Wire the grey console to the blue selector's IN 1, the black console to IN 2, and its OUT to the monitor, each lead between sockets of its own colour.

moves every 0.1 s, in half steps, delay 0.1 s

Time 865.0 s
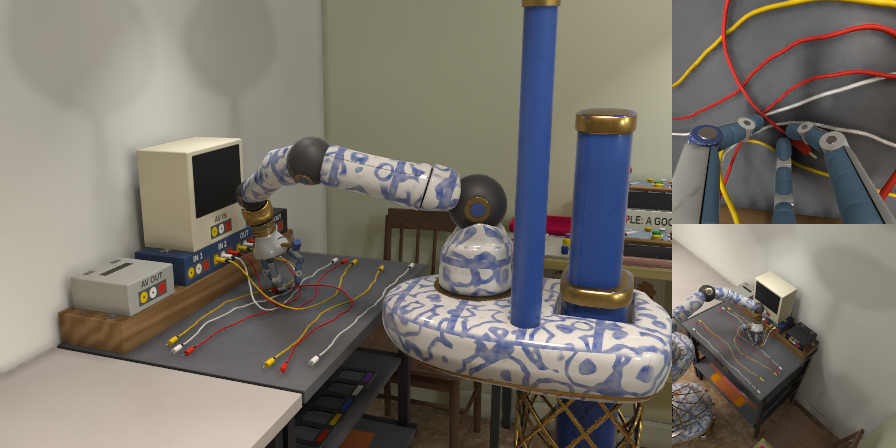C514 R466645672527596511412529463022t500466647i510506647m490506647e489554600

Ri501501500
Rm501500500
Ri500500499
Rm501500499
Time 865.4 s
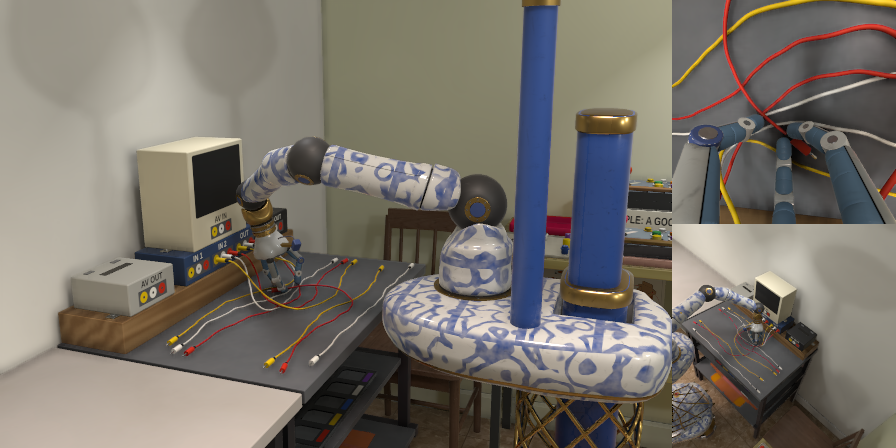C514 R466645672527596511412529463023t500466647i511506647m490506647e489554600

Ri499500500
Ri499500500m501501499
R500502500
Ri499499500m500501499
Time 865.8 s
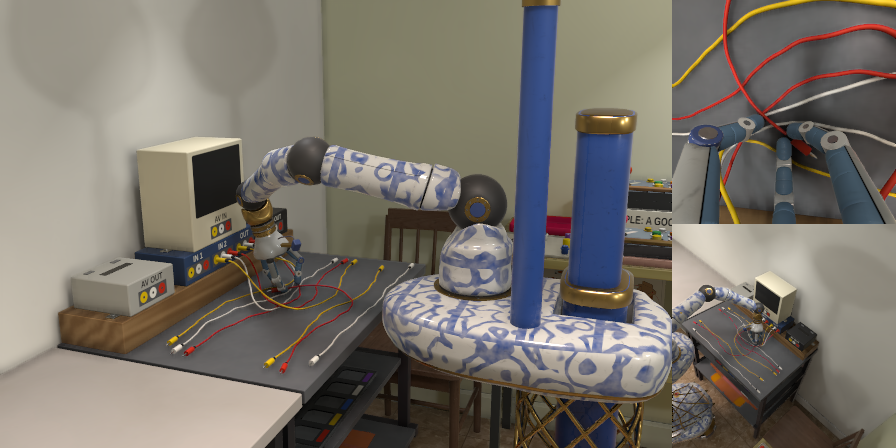C514 R466645672527596511412529463022t500466647i511506647m490506646e489554600

Ri499499500m500501500
Ri498499500m499501500
Ri498500500m499500501
Rm499500502
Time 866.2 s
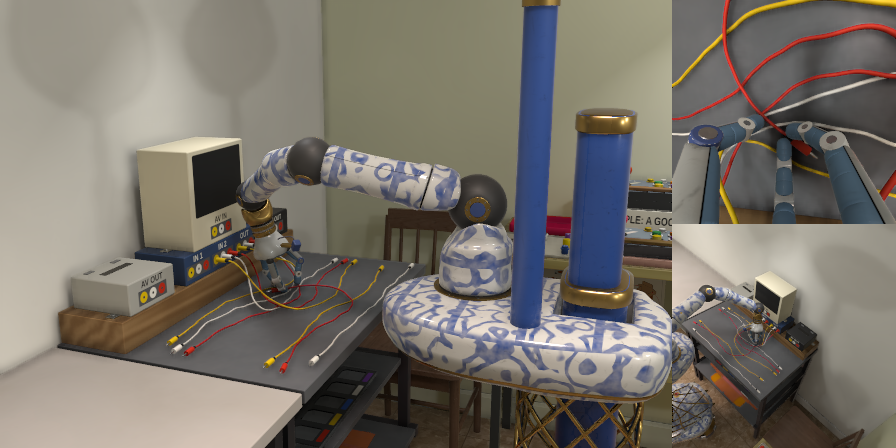C514 R466645672527596511412529463022t500466647i510505647m489506646e489554600

Ri499501500m500500502
Ri500502500m501500502
Ri488494493m513493492
Ri486492492
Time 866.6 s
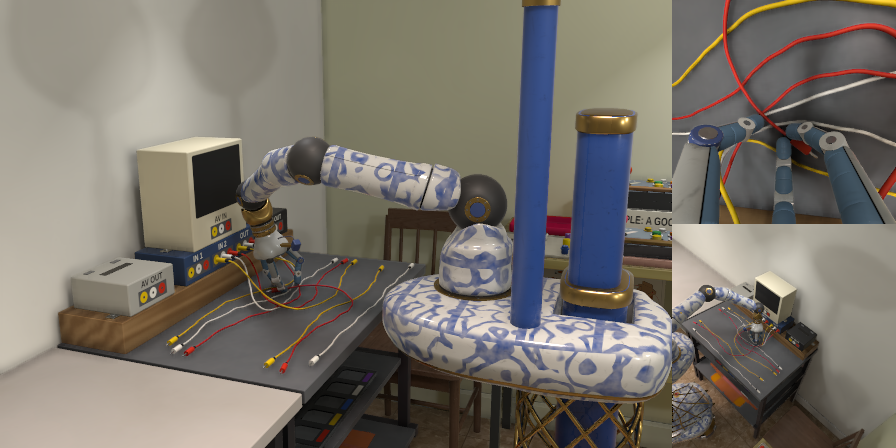C514 R466645672527596511412529463020t500466647i509505646m491505647e489554600

Rm511494493
Ri489497495m509499496
Ri491500496m509501497
Rm510502497
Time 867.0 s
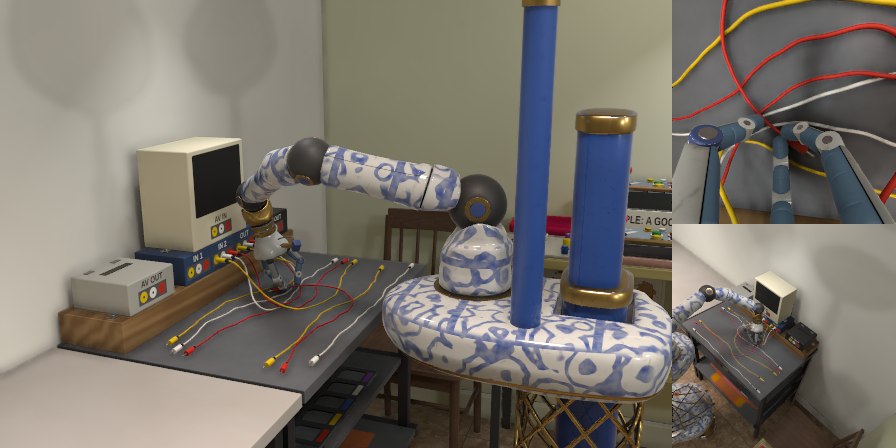C514 R466645672527596511412529463017t500466647i507501645m491501645e489554600

hold
hold
hold
hold
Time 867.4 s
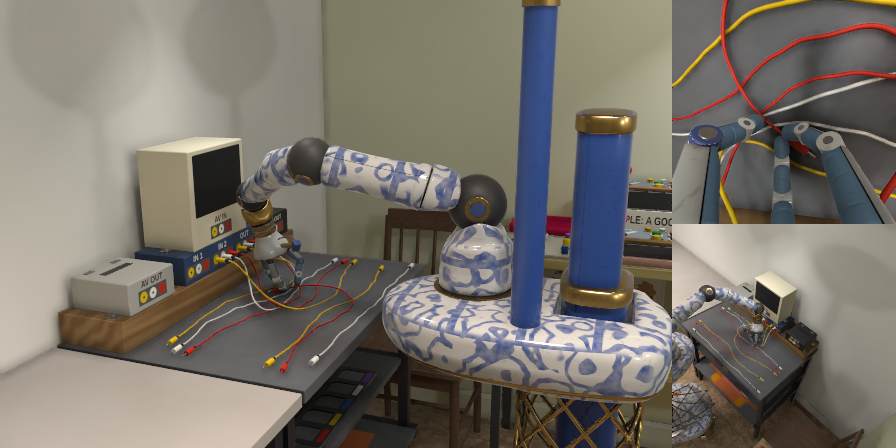C514 R466645672527596511412529463017t500466647i507502645m491502646e489554600

R500484500
R500466500
R503448501499500506500e506466491
R503434501495500511500e513452494
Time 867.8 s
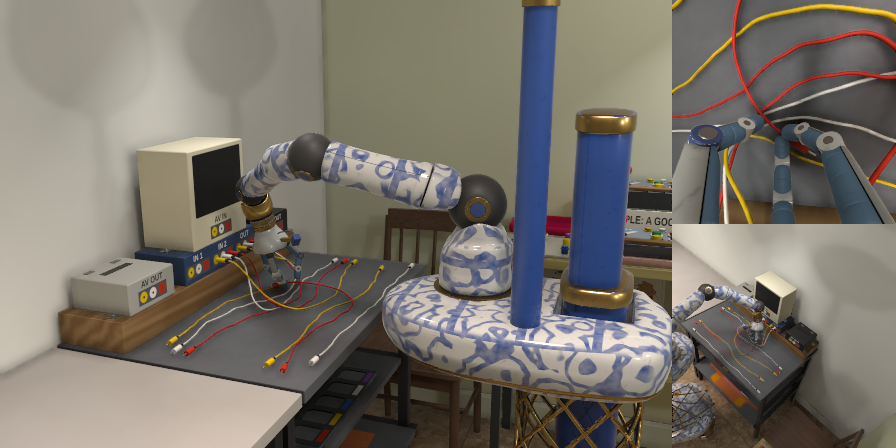C514 R466638672525596511411527463017t500466647i507502645m491502646e489550599

R502426499495504513500e519444499
R502420499494510516500e523442501
R497420492494516516500
R491424484494524516500
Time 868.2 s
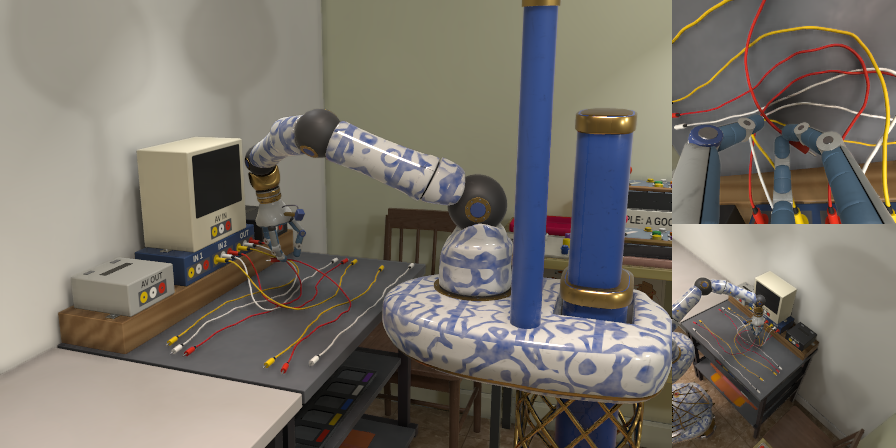C514 R466621671514599506406515468017t500466647i507502645m491502646e494537599

R481438469495528518500
R471454454495528518500
R464476445497530517500
R458494439497530517500e501484456
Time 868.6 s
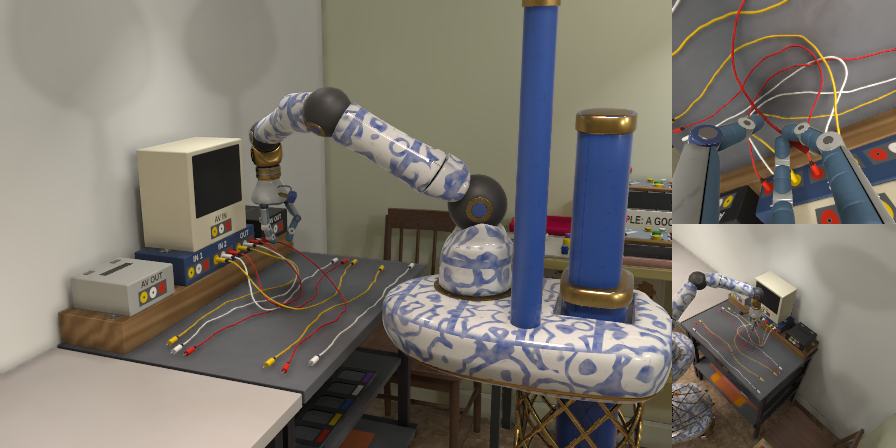C514 R460611661501600501401502490017t500466647i507502645m491502646e498528592

R457508437497528514500
R457518437499528513500
R454528444500528507500
R452534455499524503500
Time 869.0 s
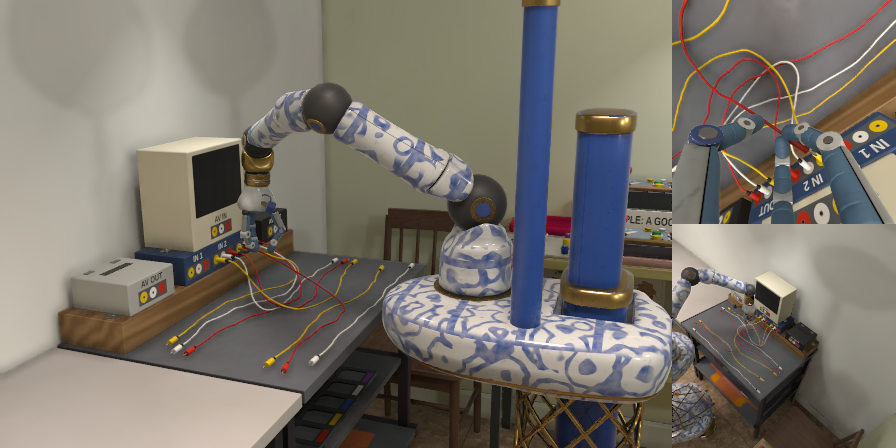C514 R450615648493600501401493512017t500466647i507502645m491502646e497528583

R452538477500516500500
R454536497500508500500
R460532508e478544518
R467526513
